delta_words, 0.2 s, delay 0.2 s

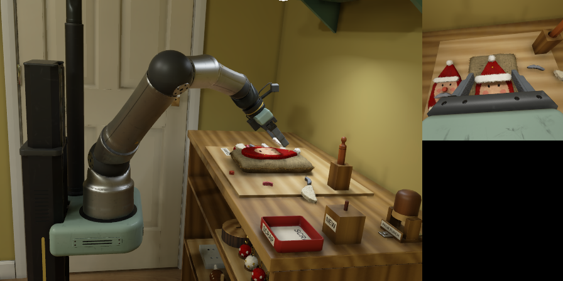R 240 301 1230, 67 73 14, 20 0 -98, 85. Camera 404, 2 25 97, 100 -7 0

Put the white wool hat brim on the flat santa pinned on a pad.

R right 3 down 15 away 1 tipaway 1 close 3
